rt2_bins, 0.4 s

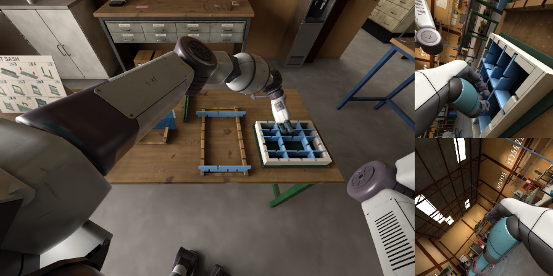R 513 -531 1575, 75 -64 15, -66 -69 30, 119, tips 21 -14 152, 30 130 154, 6 130 155. L 795 -140 822, 18 -59 -79, 92 38 -8, 7, tips 21 -45 153, 34 -73 154, 8 -73 154. Base. Head 24 55. Camera 185 29 1427, 53 23 -82, 41 -91 0

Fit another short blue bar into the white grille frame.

0 128 128 128 128 128 128 0 128 128 128 128 128 128 128 128 128 84 158 151 126 124 130 209 128 131 128 128 126 128 128 126 128 128 128 128 128 128
